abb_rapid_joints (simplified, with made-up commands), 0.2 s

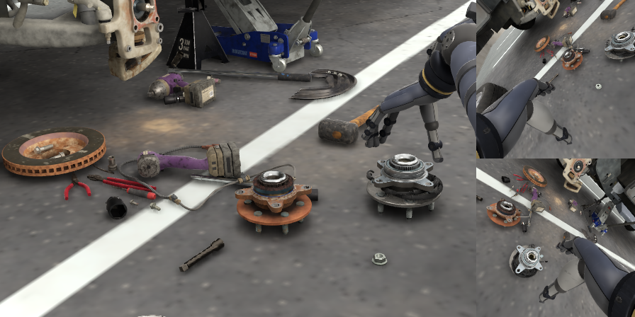R joints 99 30 -93 100 -117 78 -106, 592 -73 364, 0 0 -100, 100 0 0, 96, tips 15 -12 123, 21 106 124, 4 106 125, -13 107 122, -28 104 102. L joints 5 84 11 134 71 -78 44, 423 343 369, 0 0 -100, -100 0 0, 96, tips 15 12 123, 21 -106 124, 4 -106 125, -13 -107 122, -28 -104 102. Torso joints 9. Camera -196 1280 853, 68 -60 -41, -68 -73 -5
T_ROB_R: MoveAbsJ [99.4,30.0,-93.4,100.1,-117.0,78.0,-106.3], v10, fine, tool0;
T_ROB_R: g_MoveTo 96.0;
T_ROB_R: Set_thumb [14.9,-12.0,123.1];
T_ROB_R: Set_index [21.1,105.6,124.2];
T_ROB_R: Set_middle [3.9,106.3,125.3];
T_ROB_R: Set_ring [-12.6,106.7,121.6];
T_ROB_R: Set_little [-28.2,104.3,102.2];
T_ROB_L: MoveAbsJ [5.0,83.9,10.6,134.0,71.0,-78.4,43.7], v10, fine, tool0;
T_ROB_L: g_MoveTo 96.0;
T_ROB_L: Set_thumb [15.0,12.0,123.1];
T_ROB_L: Set_index [21.1,-105.7,124.2];
T_ROB_L: Set_middle [4.0,-106.2,125.3];
T_ROB_L: Set_ring [-12.6,-106.9,121.5];
T_ROB_L: Set_little [-28.1,-104.4,102.2];
Set_torso [9.4];

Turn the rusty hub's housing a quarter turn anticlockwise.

T_ROB_R: MoveAbsJ [99.3,31.6,-93.5,100.9,-117.1,77.5,-106.9], v50, fine, tool0;
T_ROB_L: MoveAbsJ [15.7,80.8,-0.8,133.2,67.4,-80.1,44.0], v300, fine, tool0;
Set_torso [10.4];
